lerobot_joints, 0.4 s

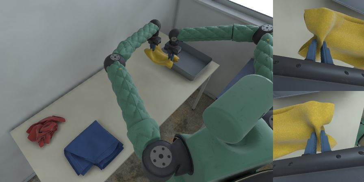R joints 102 36 -112 96 98 -74 112, 833 -159 232, 0 0 -100, -82 -57 0, 12. L joints 91 10 -99 60 95 -83 -5, 973 -63 231, 0 0 -100, -82 -57 -1, 12. Torso joints 728. Base. Camera -81 373 1219, 57 -16 -81, -28 -96 -1
{"right_j1.pos": 102.1, "right_j2.pos": 36.5, "right_j3.pos": -112.2, "right_j4.pos": 95.7, "right_j5.pos": 97.9, "right_j6.pos": -73.9, "right_j7.pos": 111.6, "right_grip.pos": 11, "left_j1.pos": 91.5, "left_j2.pos": 9.6, "left_j3.pos": -98.7, "left_j4.pos": 60.0, "left_j5.pos": 94.7, "left_j6.pos": -82.9, "left_j7.pos": -4.8, "left_grip.pos": 11, "t1.pos": 727.6, "forward.pos": 0.0, "left.pos": 0.0, "turn_left.pos": 0.0}

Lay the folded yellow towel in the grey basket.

{"right_j1.pos": 102.2, "right_j2.pos": 36.4, "right_j3.pos": -112.2, "right_j4.pos": 95.7, "right_j5.pos": 97.9, "right_j6.pos": -73.9, "right_j7.pos": 111.9, "right_grip.pos": 6, "left_j1.pos": 91.5, "left_j2.pos": 9.7, "left_j3.pos": -98.7, "left_j4.pos": 60.1, "left_j5.pos": 94.7, "left_j6.pos": -82.8, "left_j7.pos": -5.0, "left_grip.pos": 7, "t1.pos": 727.6, "forward.pos": 35.5, "left.pos": -68.5, "turn_left.pos": -2.8}
